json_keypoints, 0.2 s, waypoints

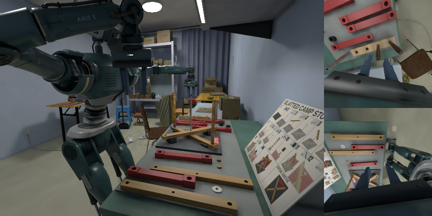R 377 -281 336, -6 18 -98, -97 -24 2, 43. L 434 578 218, 0 1 -100, -86 51 0, 32. Base. Camera 604 -720 375, -31 93 -19, 95 31 -3
{"right": {"points": [384.0, -303.4, 453.4, 407.5, -273.9, 335.2, 346.1, -288.7, 336.2]}, "left": {"points": [433.1, 577.2, 337.9, 411.1, 591.2, 217.9, 456.3, 564.5, 218.0]}, "base": [0.0, 0.0, 0.000]}

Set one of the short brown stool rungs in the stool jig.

{"right": {"points": [383.9, -303.4, 453.5, 407.5, -273.8, 335.3, 346.1, -288.7, 336.2]}, "left": {"points": [434.4, 577.3, 316.4, 411.2, 591.0, 196.5, 456.6, 564.7, 196.2]}}
